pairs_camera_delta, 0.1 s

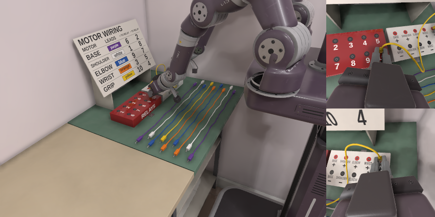R 22 -200 1270, -68 48 55, 29 -52 80, 11. L -51 -71 1069, -45 28 85, 77 -37 53, 11. Base. Camera 565, -4 -85 -53

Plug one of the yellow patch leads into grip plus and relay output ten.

R: position x=+0 y=+10 z=+5 rotation rx=-0.6 ry=+0.6 rz=-0.9 grip=-11 | L: position x=+1 y=+9 z=+6 rotation rx=-1.0 ry=+0.5 rz=-0.7 grip=-11 | base forward=+0 left=+0 turn_left=+0.0
